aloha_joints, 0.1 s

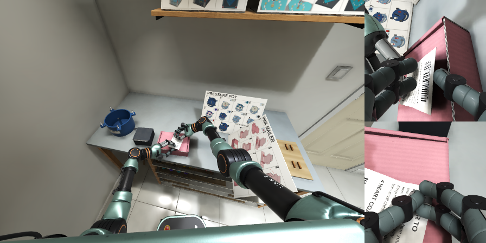R joints 42 -7 31 49 -66 -13, 630 12 884, 15 76 -63, 99 -8 14, 0, tips 0 -10 145, 12 2 146, -12 -3 140. L joints 4 -1 79 67 -63 -62, 526 38 896, 41 -83 -38, -52 13 -84, 17, tips 0 17 145, 12 -16 147, -12 -17 146. Torso joints 821. Base. Head -3 48. Camera 128 -4 1581, 67 -3 -74, -5 -100 0
[0.068, -0.015, 1.383, 1.177, -1.101, -1.087, 0.13, 0.000, 0.017, 0.145, 0.012, -0.016, 0.147, -0.012, -0.017, 0.146, 0.729, -0.118, 0.543, 0.848, -1.156, -0.233, 0.00, 0.000, -0.010, 0.145, 0.012, 0.002, 0.146, -0.012, -0.003, 0.140, 0.821, 0.000, 0.000, 0.000, -0.051, 0.839]

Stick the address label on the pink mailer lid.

[0.113, -0.022, 1.332, 1.172, -1.105, -1.095, 0.13, 0.000, 0.017, 0.145, 0.012, -0.016, 0.147, -0.012, -0.016, 0.146, 0.748, -0.116, 0.473, 0.859, -1.128, -0.266, 0.00, 0.000, -0.009, 0.144, 0.012, 0.002, 0.146, -0.012, 0.006, 0.146, 0.820, 0.000, 0.000, 0.000, -0.050, 0.839]
